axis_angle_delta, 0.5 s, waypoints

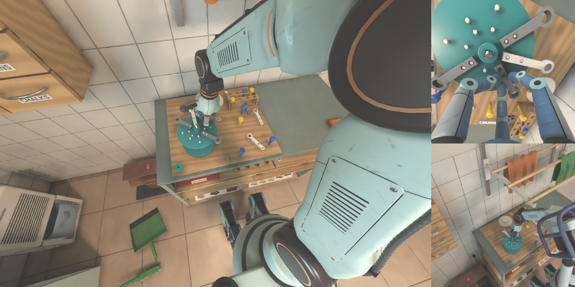R 435 139 131, 13 11 -99, 97 -24 10, 11, tips 0 -12 146, 16 10 148, -9 2 145. Base. Camera 53 194 596, 48 -12 -87, -25 -97 0

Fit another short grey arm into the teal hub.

position: 0.0 0.1 -0.2; rotation: 0.00 0.01 1.00 1.4; gripper: 0.0; thumb: 0.0 0.1 -0.1; index: -0.3 -0.2 -0.1; middle: 0.2 0.1 -0.1
base: 0.0 0.0 0.0
